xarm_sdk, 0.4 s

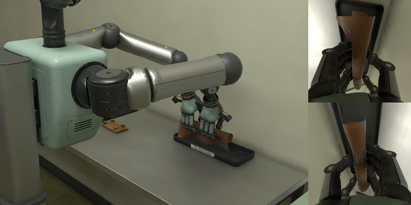R 686 -116 93, 33 8 -94, -94 1 -33, 19, tips 0 -20 144, 23 17 146, 0 18 146, -23 21 147. L 687 -23 93, 34 -8 -94, 94 -1 34, 24, tips 0 21 145, 23 -20 147, 0 -21 147, -23 -21 147. Base. Camera -534 -1041 759, 65 68 -34, 73 -69 1
right.set_servo_cartesian([685.8, -115.7, 92.7, -160.5, 4.2, -88.9])
right.set_gripper_position(131)
right.move_thumb(0.0, -19.6, 144.2)
right.move_index(23.0, 16.6, 145.6)
right.move_middle(0.0, 17.5, 146.3)
right.move_ring(-23.0, 20.5, 147.0)
left.set_servo_cartesian([686.7, -22.8, 92.6, 160.1, 4.0, 88.0])
left.set_gripper_position(160)
left.move_thumb(0.0, 20.6, 144.6)
left.move_index(23.0, -19.9, 146.7)
left.move_middle(0.0, -20.9, 146.7)
left.move_ring(-23.0, -21.3, 147.0)
base.move(0.0, 0.0, 0.0)

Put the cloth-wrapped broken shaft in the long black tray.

right.set_servo_cartesian([713.0, -134.9, 93.8, -156.6, 5.3, -87.8])
right.set_gripper_position(29)
right.move_thumb(0.0, -6.6, 139.2)
right.move_index(23.0, 11.3, 143.8)
right.move_middle(0.0, 10.5, 144.2)
right.move_ring(-23.0, 10.2, 143.7)
left.set_servo_cartesian([714.9, -40.7, 94.1, 155.5, 5.2, 87.7])
left.set_gripper_position(59)
left.move_thumb(0.0, 2.6, 137.6)
left.move_index(23.0, -9.6, 143.6)
left.move_middle(0.0, -10.2, 143.4)
left.move_ring(-23.0, -10.5, 143.6)
